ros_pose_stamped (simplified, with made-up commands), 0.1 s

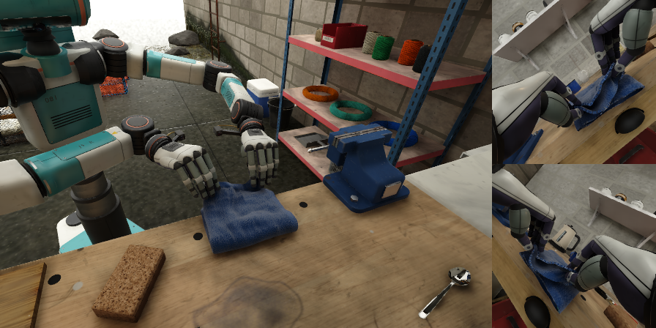R 634 -5 207, 71 -4 -71, 71 -4 71, 0, tips 15 38 122, 22 52 120, 3 51 124, -13 48 120, -28 49 106. L 690 80 192, 46 -49 -74, -51 54 -67, 0, tips 16 -38 123, 22 -54 121, 3 -48 123, -13 -48 120, -28 -50 106. Camera 914 -318 566, -44 69 -58, 84 55 2
right_pose: {position: {x: 0.6344, y: -0.0048, z: 0.2071}, orientation: {x: 0.670, y: 0.636, z: 0.263, w: 0.278}}
right_gripper: {position: 0.0000}
right_thumb: {thumb_x: 0.0150, thumb_y: 0.0381, thumb_z: 0.1225}
right_index: {index_x: 0.0219, index_y: 0.0518, index_z: 0.1202}
right_middle: {middle_x: 0.0027, middle_y: 0.0514, middle_z: 0.1240}
right_ring: {ring_x: -0.0127, ring_y: 0.0482, ring_z: 0.1197}
right_little: {little_x: -0.0277, little_y: 0.0493, little_z: 0.1056}
left_pose: {position: {x: 0.6904, y: 0.0804, z: 0.1918}, orientation: {x: -0.345, y: 0.868, z: -0.332, w: 0.131}}
left_gripper: {position: 0.0000}
left_thumb: {thumb_x: 0.0157, thumb_y: -0.0382, thumb_z: 0.1228}
left_index: {index_x: 0.0218, index_y: -0.0538, index_z: 0.1208}
left_middle: {middle_x: 0.0027, middle_y: -0.0481, middle_z: 0.1234}
left_ring: {ring_x: -0.0129, ring_y: -0.0480, ring_z: 0.1198}
left_little: {little_x: -0.0278, little_y: -0.0501, little_z: 0.1061}

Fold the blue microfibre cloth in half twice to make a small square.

right_pose: {position: {x: 0.6331, y: -0.0059, z: 0.2075}, orientation: {x: 0.670, y: 0.636, z: 0.263, w: 0.278}}
right_thumb: {thumb_x: 0.0212, thumb_y: 0.0781, thumb_z: 0.0972}
right_index: {index_x: 0.0187, index_y: 0.0306, index_z: 0.1092}
right_middle: {middle_x: 0.0055, middle_y: 0.0366, middle_z: 0.1161}
right_ring: {ring_x: -0.0126, ring_y: 0.0480, ring_z: 0.1197}
left_pose: {position: {x: 0.6888, y: 0.0788, z: 0.1935}, orientation: {x: -0.345, y: 0.868, z: -0.332, w: 0.132}}
left_thumb: {thumb_x: 0.0214, thumb_y: -0.0790, thumb_z: 0.0974}
left_index: {index_x: 0.0190, index_y: -0.0322, index_z: 0.1107}
left_middle: {middle_x: 0.0057, middle_y: -0.0357, middle_z: 0.1162}
left_ring: {ring_x: -0.0129, ring_y: -0.0486, ring_z: 0.1198}
left_little: {little_x: -0.0277, little_y: -0.0505, little_z: 0.1061}
